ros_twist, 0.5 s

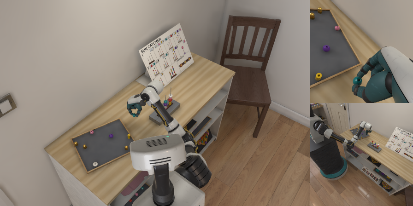R 566 -353 921, -5 12 -99, 93 37 0, 7, tips 15 31 124, 15 61 126, 7 44 62, -10 42 56, -22 41 51. Base. Camera -227 303 2063, 48 -50 -72, -72 -70 0

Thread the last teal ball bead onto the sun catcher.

twist: {linear: {x: -0.047, y: -0.217, z: 0.072}, angular: {x: 0.00, y: 0.01, z: -0.19}}
gripper: {position: 0.000}
thumb: {thumb_x: 0.000, thumb_y: 0.000, thumb_z: 0.000}
index: {index_x: 0.000, index_y: 0.000, index_z: 0.000}
middle: {middle_x: 0.000, middle_y: 0.000, middle_z: 0.000}
ring: {ring_x: 0.000, ring_y: 0.000, ring_z: 0.000}
little: {little_x: 0.000, little_y: 0.000, little_z: 0.000}
cmd_vel: {linear: {x: 0.000, y: 0.000}, angular: {z: 0.000}}
